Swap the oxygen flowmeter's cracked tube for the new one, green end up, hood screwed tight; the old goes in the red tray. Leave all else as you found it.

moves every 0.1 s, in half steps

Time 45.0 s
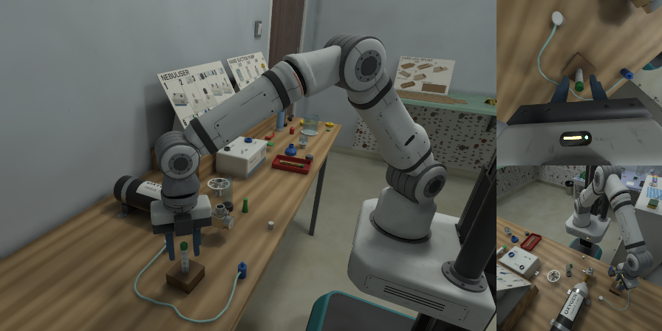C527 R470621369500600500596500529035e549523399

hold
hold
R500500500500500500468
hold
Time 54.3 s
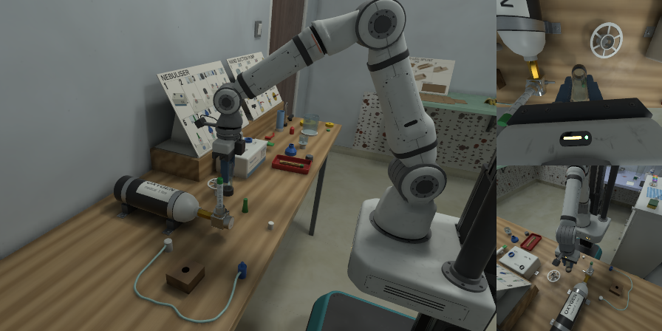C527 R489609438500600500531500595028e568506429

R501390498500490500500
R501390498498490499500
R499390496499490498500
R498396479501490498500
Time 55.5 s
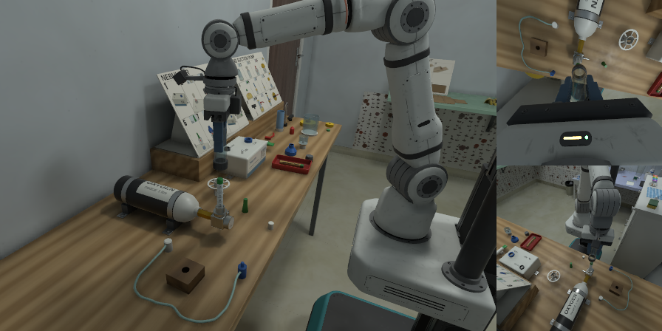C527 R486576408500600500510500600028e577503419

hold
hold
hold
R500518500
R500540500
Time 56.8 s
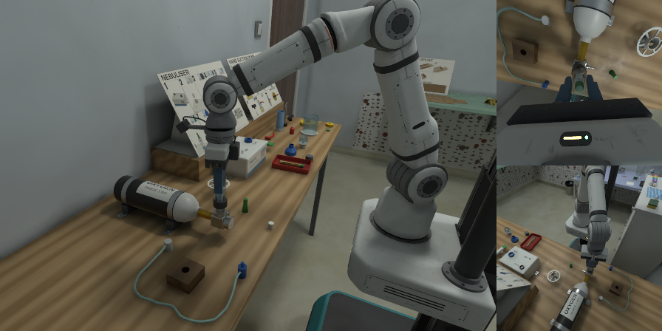C527 R486602408500600500510500599028e569506418

R500518500
R502516501
hold
hold
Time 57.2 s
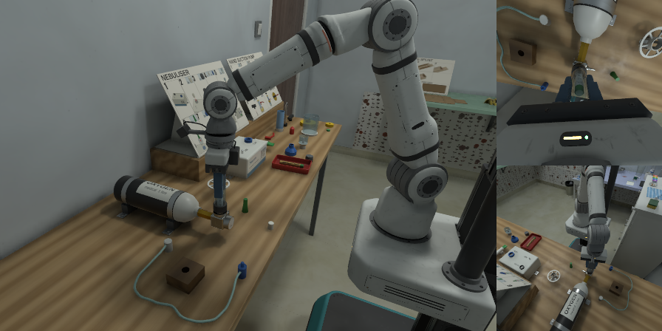C527 R486606408500600500510500599028e568506418

R500508500500546500500
R500508500500592500500
R500508500500612500500
R500508500500614500500
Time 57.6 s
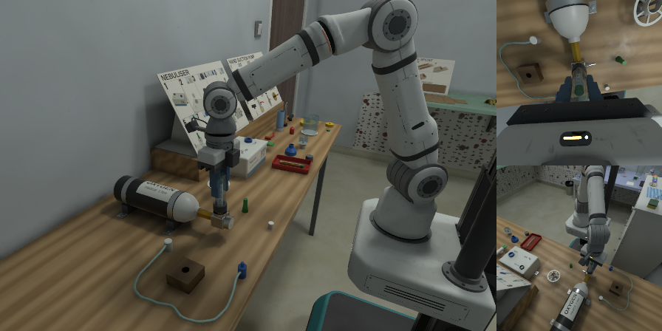C527 R486606408500600500558500582028e568506418

R500508500500616500500
R500508500500616500500
R500508500500616500500
R501508498502616501500
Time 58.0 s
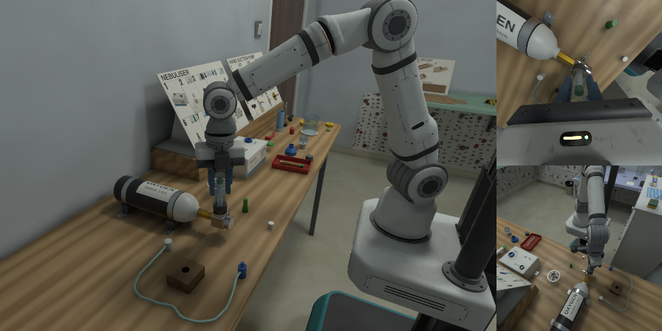C527 R486606408500600500599500512028e568506418

R501508498502616501500
R500508500501616502500
R500508500502616501500
R498508499502618501500
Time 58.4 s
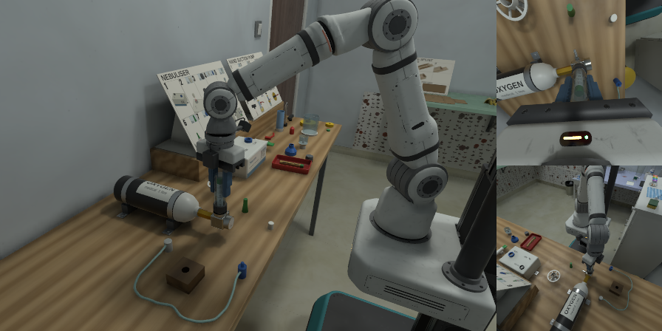C527 R486606408500600499576499435028e568506418

R498508499502618501500
R498508499502616501500
R498508499502616501500
R498508499502616501500
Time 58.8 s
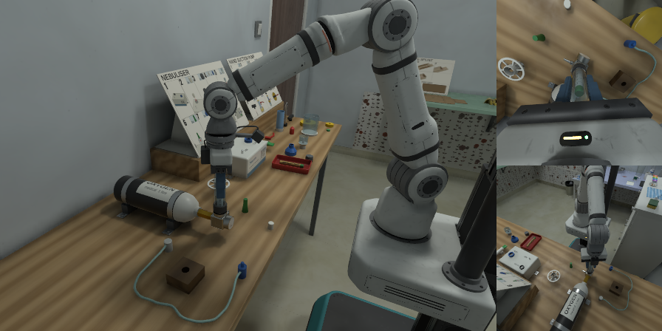C527 R486606408500600499512499401028e568506418

R498508499502616501500
R498508499502616501500
R498508501502616501500
R499508502502616501500
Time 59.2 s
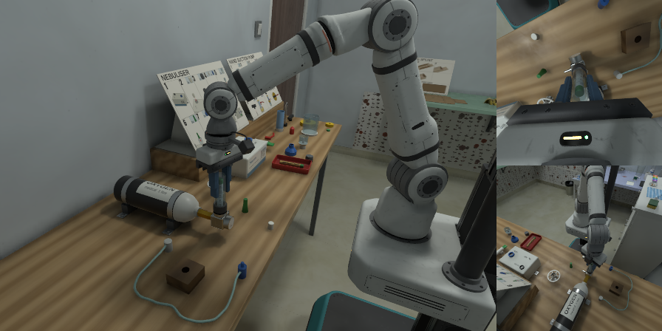C527 R486606408500600499427500431028e568506418

R499508502502616501500
R499508502502616501500
R499508502502616501500
R499508502502616501500
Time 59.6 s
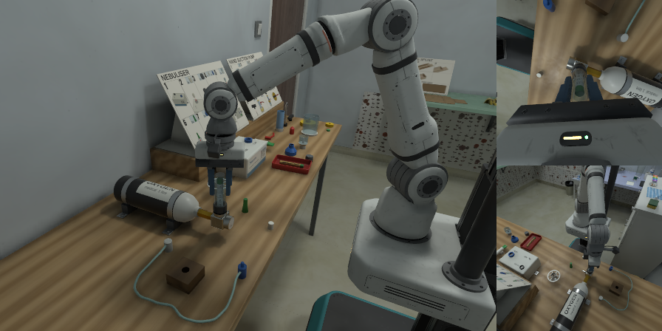C527 R486606408500600499400500497028e568506418

R499508502502616501500
R499508502502616501500
R499508502500616500500
R500508500500608500500
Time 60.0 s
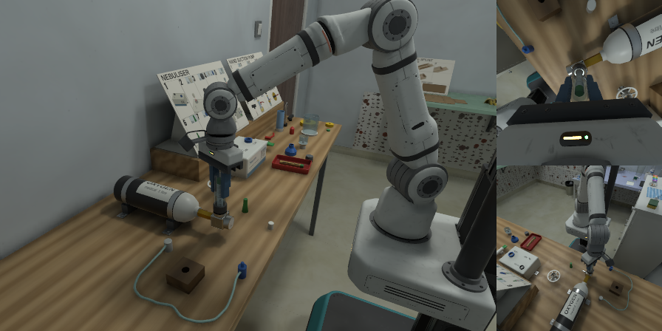C527 R486606408500600499439500579028e568506418

R500508500502570501500
R500508500500528500500
hold
hold
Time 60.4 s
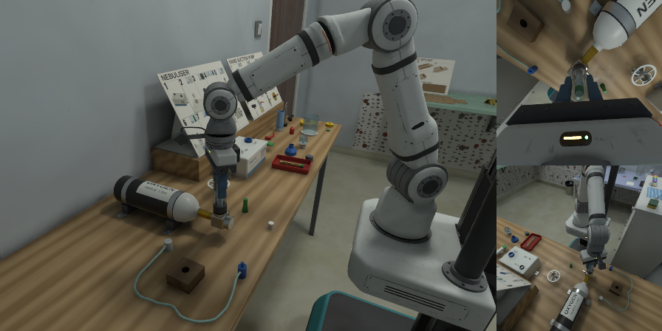C527 R486606408500600500466500594028e568506418

R500508500500500500512
hold
hold
hold
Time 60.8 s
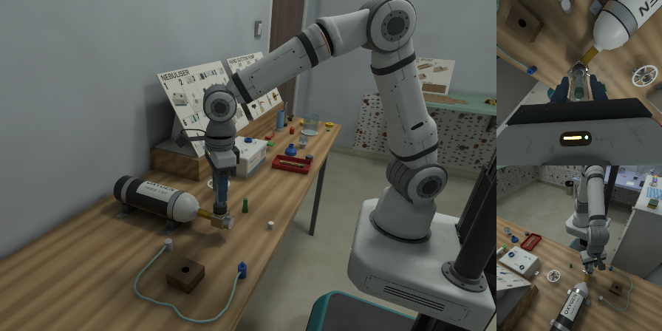C527 R486607408500600500466500594040e568507418

R502498501500494500500
R500498500500456500500
R500500500500412500500
R500500500500392500500
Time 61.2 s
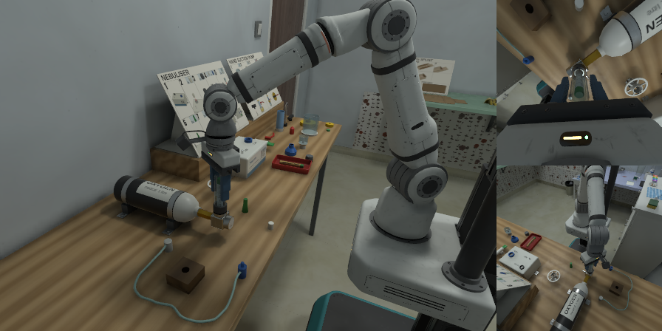C527 R486607408500600500447500585040e568507418

R500500500500388500500
R500498500500388500500
R500498500500386500500
R500500500501386498500
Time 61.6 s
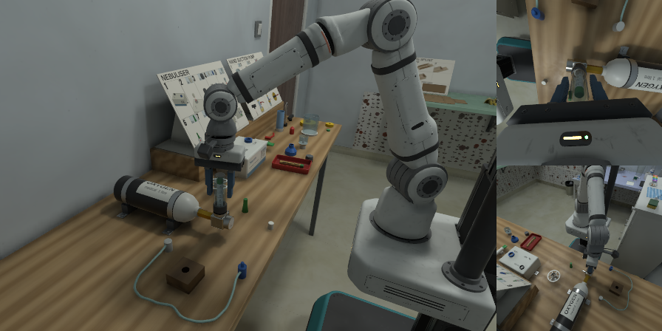C527 R486607408500600500400500509040e568507418

R500500500501388498500
R500500500500388500500
R502500501500388500500
R502500501500388500500
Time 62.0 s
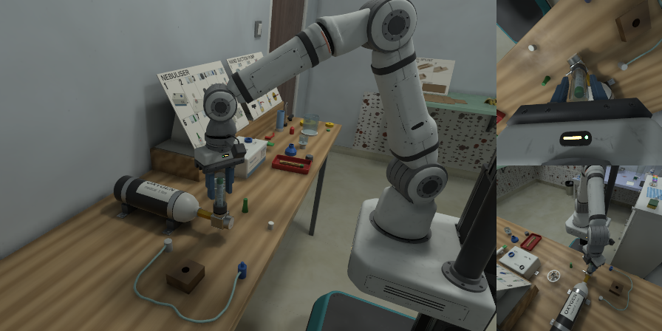C527 R486607408500600500426500433040e568507418

R500500500500388500500
R500500500500386500500
R500500500501386498500
R500500500501388498500
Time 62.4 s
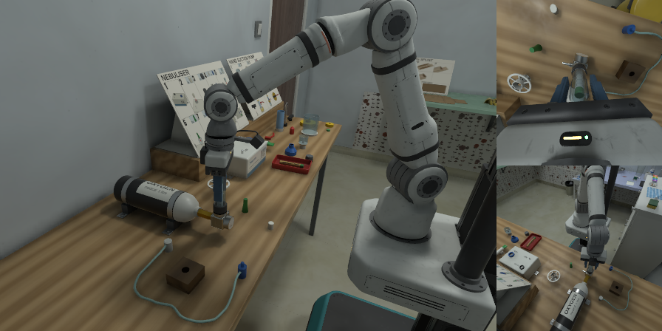C527 R486607408500600500499500400040e568507418

R500500500500388500500
R500500500500388500500
R500500500500388500500
R500500500500388500500
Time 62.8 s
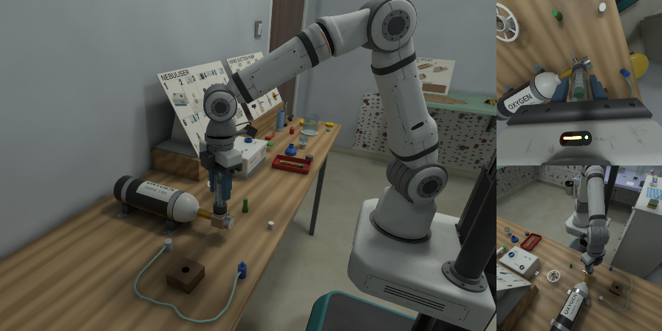C527 R486607408500600500572500430040e568507418

R500498500500386500500
R500498500500386500500
R500500500500396500500
R500500500500434500500
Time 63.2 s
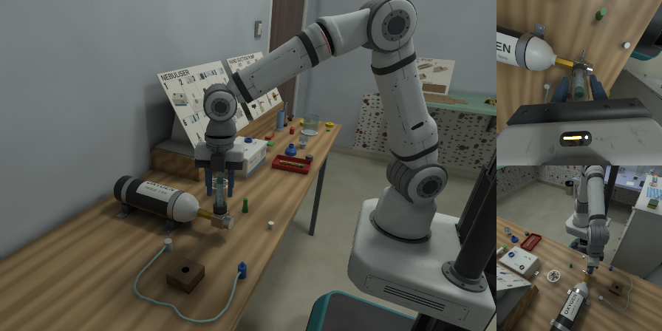C527 R486607408500600500600500503040e568507418

R500500500502474501500
hold
R500500500500500500460
hold
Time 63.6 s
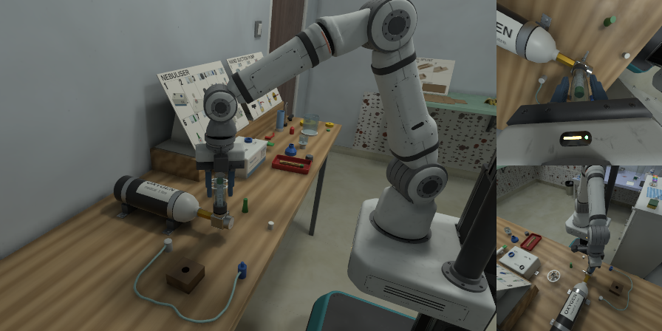C527 R486607408500600500599500515040e568507418

hold
hold
hold
hold
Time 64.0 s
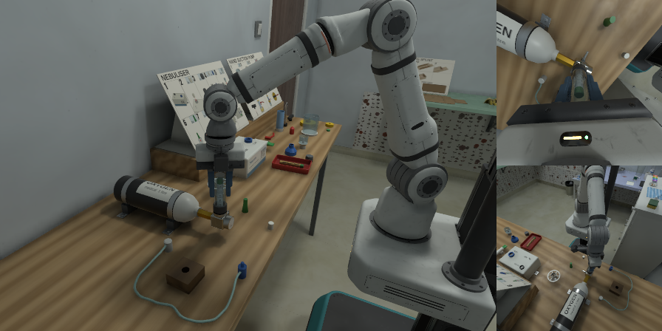C527 R486607408500600500599500515029e568507418

R500500500500508500500
R500500500500546500500
R500500500500588500500
R500500500500608500500
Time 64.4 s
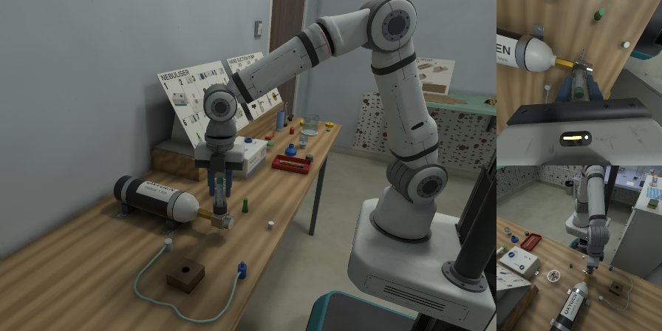C527 R486607408500600500599500483029e568507418

R500500500500612500500
R500500500499612502500
R500500500499612502500
R500500500500612500500
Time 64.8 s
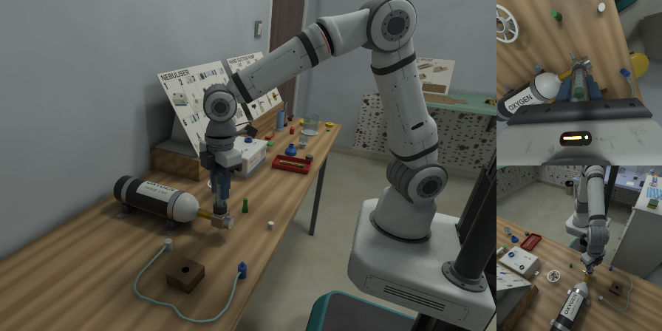C527 R486607408500600500564500423029e568507418

R500500500501614502500
R500500500501614502500
R500500500501612502500
R500500500501612502500
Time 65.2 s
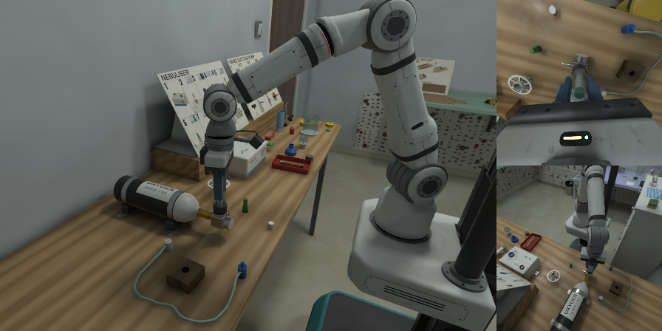C527 R486607408501600499477500403029e568507418

R500500500502612501500
R500500500502614501500
R500500500502614501500
R500500500502612501500
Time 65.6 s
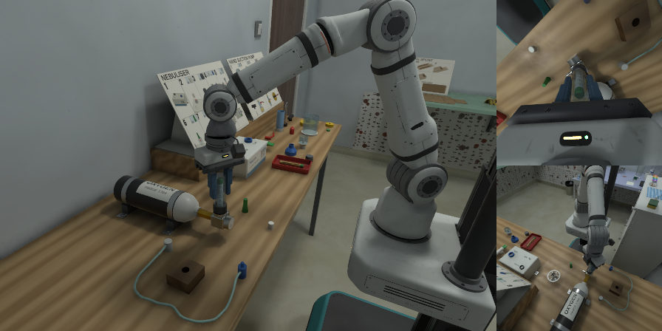C527 R486607408500600499418500442029e568507418

R500500500502612501500
R500500500502612501500
R500500500502612501500
R500500500502614501500
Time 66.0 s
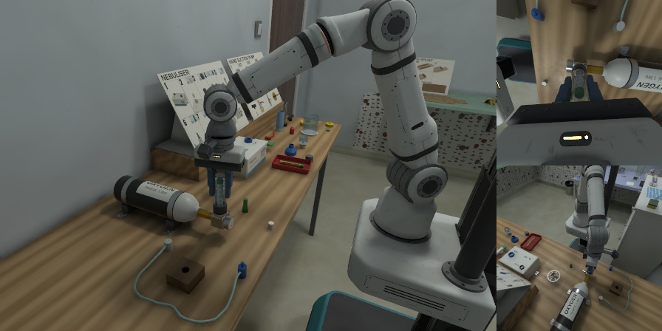C527 R486607408500600499405500530029e568507418

R500500500502614501500
R500500500502612501500
R500500500502604501500
R500500500502568501500
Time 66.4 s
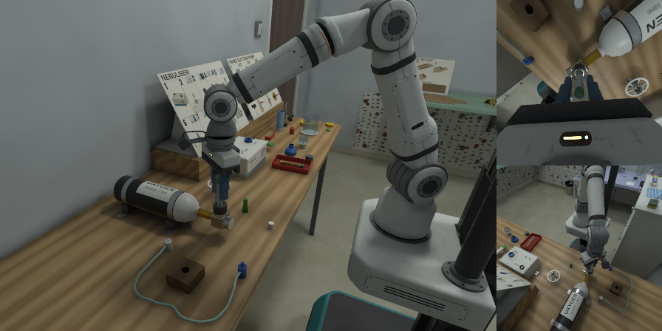C527 R486607408500600499455501589029e568507418

hold
hold
hold
R500500500502500499511
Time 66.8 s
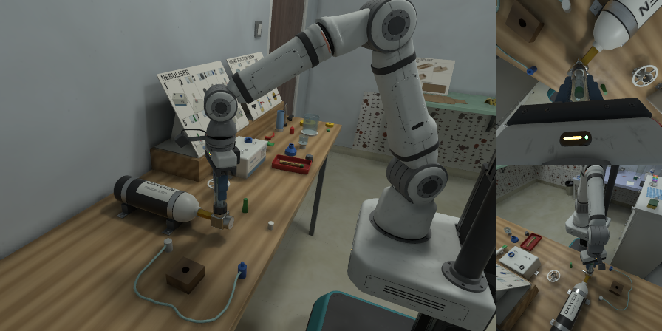C527 R486607408500600499466501594029e568507418

hold
hold
R500500500500500500500
R500500500500476500500
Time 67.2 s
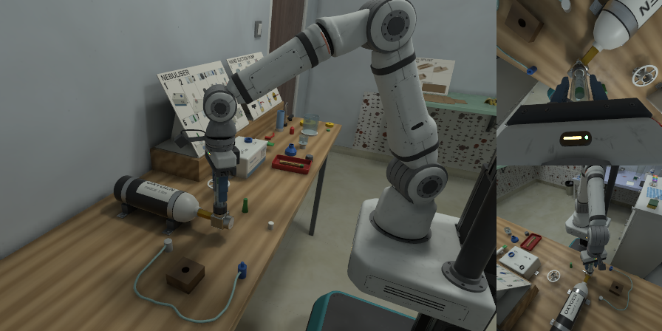C527 R486607408500600500466500594040e568507418

R499498502500432500500
R500498500500400500500
R502500501500390500500
R502500501500388500500
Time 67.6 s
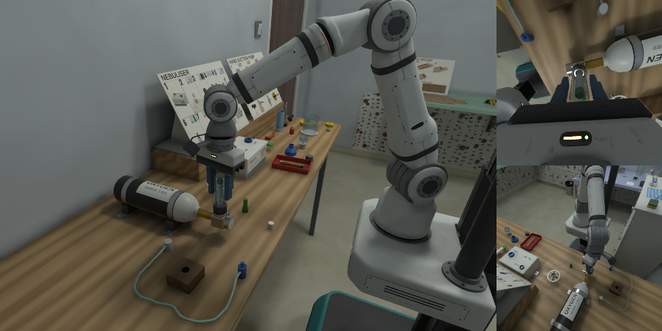C527 R486607408500600500412500548040e568507418

R500500500500386500500
R500500500501386498500
R500500500501388498500
R500500500500388500500
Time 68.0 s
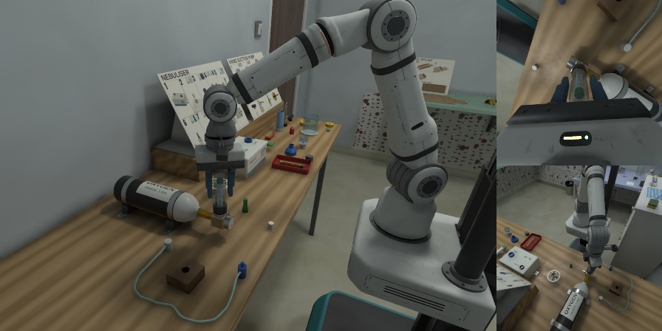C527 R486607408500600500402500478040e568507418

R500498500500388500500
R500498500501388498500
R500500500501388498500
R500500500500386500500
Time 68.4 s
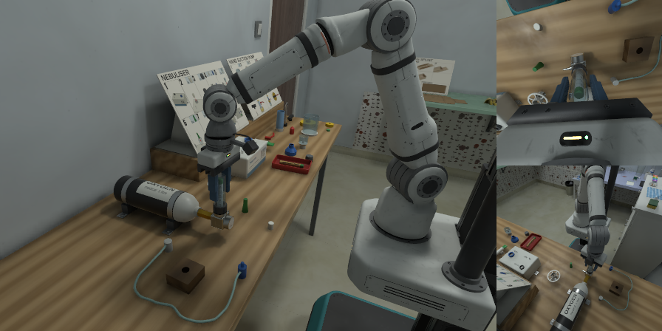C527 R486607408500600500458500409040e568507418

R500500500500386500500
R500500500500388500500
R500500500501388498500
R502498501501388498500
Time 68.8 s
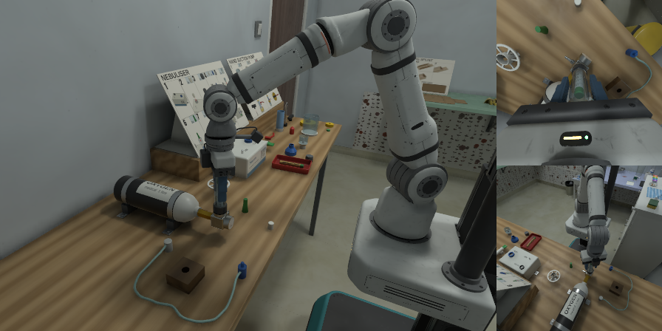C527 R486607408500600500538500408040e568507418

R500500500500388500500
R500500500500388500500
R500500500500386500500
R500500500501386498500
